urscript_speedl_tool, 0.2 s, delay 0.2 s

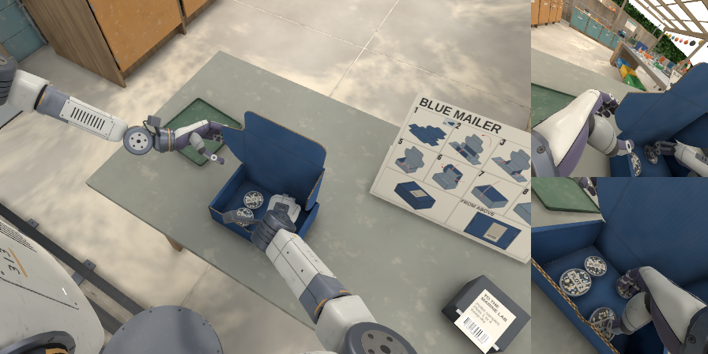R 19 847 372, -3 100 2, 27 -1 96, 70, tips 15 5 124, 20 88 125, 4 91 125, -13 89 121, -27 91 109. L -107 744 535, 84 38 -39, -43 0 -90, 61, tips 15 -9 124, 21 -84 126, 4 -85 125, -12 -85 121, -27 -87 109. Base. Camera 1656, -1 86 52, 100 1 0

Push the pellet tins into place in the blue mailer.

speedl(in_tool([0.000, 0.000, 0.000, 0.00, 0.00, 0.00]), a=5) # right
rq_move(74) # right
set_thumb([0.000, 0.000, 0.000]) # right
set_index([0.000, 0.000, 0.000]) # right
set_middle([-0.006, -0.008, -0.002]) # right
set_ring([0.000, 0.000, 0.000]) # right
set_little([0.000, 0.000, 0.000]) # right
speedl(in_tool([0.000, 0.000, 0.000, 0.00, 0.00, 0.00]), a=5) # left
rq_move(93) # left
set_thumb([0.000, 0.000, 0.000]) # left
set_index([0.000, 0.000, 0.000]) # left
set_middle([0.000, 0.000, 0.000]) # left
set_ring([0.000, 0.000, 0.000]) # left
set_little([0.000, 0.000, 0.000]) # left
set_base([0.000, 0.000, 0.00])
